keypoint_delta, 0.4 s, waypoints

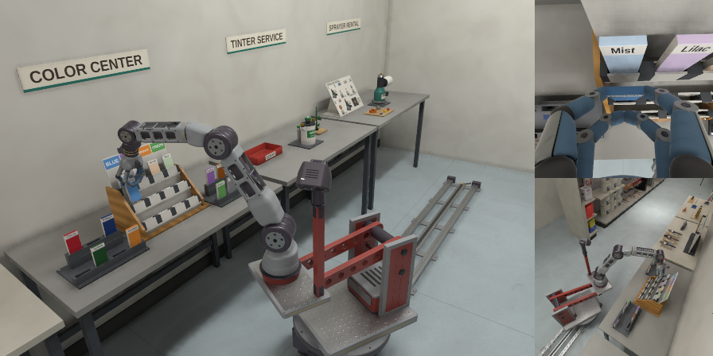R -626 677 1529, -24 95 20, 63 0 78, 43, tips 19 -28 146, 18 31 146, -18 5 140, -18 -5 140. Base. Camera 903, -2 41 91, 100 6 0

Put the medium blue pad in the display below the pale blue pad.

R503511497509499509490500486t500535485i500451476m500479487r500521488 B500500500
